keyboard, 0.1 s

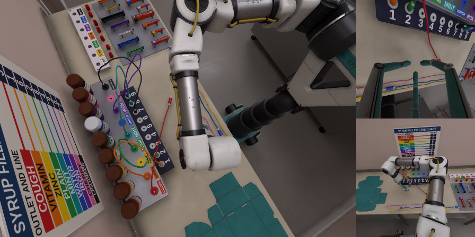R 87 678 127, -16 92 35, -8 -37 93, 31, tips 0 -23 199, 19 11 200, -19 11 199. Base. Camera 784, 6 96 26, 100 -7 0

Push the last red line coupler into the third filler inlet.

> a7 f4 w10 i2 e7 j1
